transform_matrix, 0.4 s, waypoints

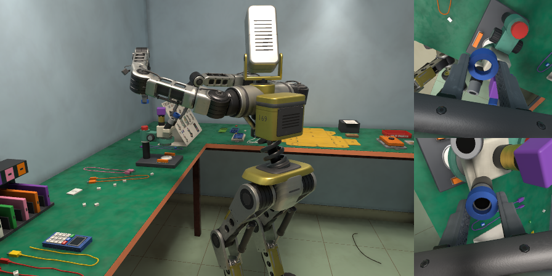R 464 185 251, 35 38 -86, 59 62 52, 34. L 475 345 341, 0 0 -100, 87 -49 0, 35. Base. Camera -917 867 540, 82 -51 -26, -53 -85 -1
right matrix: -0.730 0.587 0.350 0.464 0.684 0.623 0.380 0.185 0.005 0.516 -0.856 0.251; gripper: 0.034
left matrix: 0.495 0.869 -0.001 0.475 0.869 -0.495 0.000 0.345 0.000 -0.001 -1.000 0.341; gripper: 0.035
base: 0.000 0.000 0.000

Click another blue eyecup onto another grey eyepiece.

right matrix: -0.725 0.590 0.356 0.464 0.689 0.619 0.378 0.185 0.003 0.519 -0.855 0.251; gripper: 0.000
left matrix: 0.494 0.870 0.000 0.474 0.870 -0.494 0.000 0.345 0.000 0.001 -1.000 0.340; gripper: 0.000
